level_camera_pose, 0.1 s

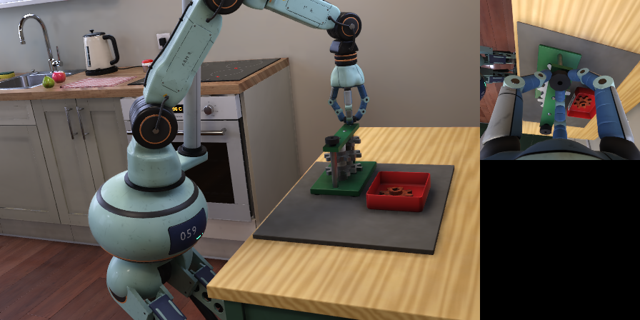R 258 418 1532, 0 100 0, 75 0 -66, 30, tips 0 -24 147, 20 11 147, -20 12 147. Base. Camera 587, -4 31 95, 99 12 0
R564605633500600500575500434030t500500500i500500500m500500500 B500500500

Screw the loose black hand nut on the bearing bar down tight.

R565605633500600500532500405016t500508497i491496497m509492496
